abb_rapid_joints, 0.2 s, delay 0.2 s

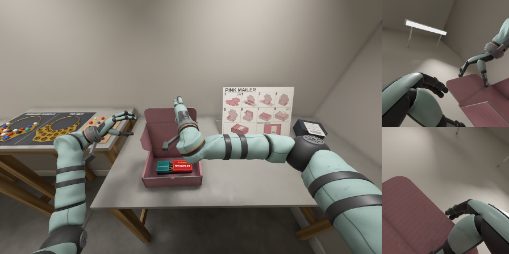R joints 86 34 -73 106 13 -92 119, 607 41 270, 83 17 -53, 52 11 85, 81, tips 13 -10 103, 18 89 104, 3 90 106. L joints 38 20 25 90 126 -87 -31, 572 221 231, 41 -80 -43, -24 36 -90, 58, tips 12 -4 105, 18 -75 106, 3 -75 105. Torso joints 210. Base. Camera 173 -1 543, 78 -2 -62, -2 -100 0
T_ROB_R: MoveAbsJ [85.5,34.2,-72.5,106.1,13.0,-91.9,119.0], vmax, fine, tool0;
T_ROB_R: g_MoveTo 80.6;
T_ROB_R: Set_thumb [13.3,-9.9,103.4];
T_ROB_R: Set_index [17.9,88.8,104.4];
T_ROB_R: Set_middle [3.1,89.5,105.7];
T_ROB_L: MoveAbsJ [38.0,19.9,24.6,90.1,126.0,-87.0,-30.6], vmax, fine, tool0;
T_ROB_L: g_MoveTo 57.9;
T_ROB_L: Set_thumb [12.5,-4.3,104.6];
T_ROB_L: Set_index [17.7,-74.7,105.6];
T_ROB_L: Set_middle [3.4,-75.0,105.4];
Set_torso [209.9];
Set_base [0.0,0.0,0.0];

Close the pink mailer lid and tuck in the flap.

T_ROB_R: MoveAbsJ [82.2,33.6,-72.3,109.8,11.6,-96.0,119.6], vmax, fine, tool0;
T_ROB_R: Set_thumb [13.2,-10.3,103.7];
T_ROB_R: Set_index [17.8,88.6,104.2];
T_ROB_R: Set_middle [3.2,89.6,105.7];
T_ROB_L: Set_thumb [12.6,-4.0,104.6];
T_ROB_L: Set_index [17.7,-74.5,105.6];
T_ROB_L: Set_middle [3.4,-75.4,105.4];
Set_base [0.0,0.1,0.0];
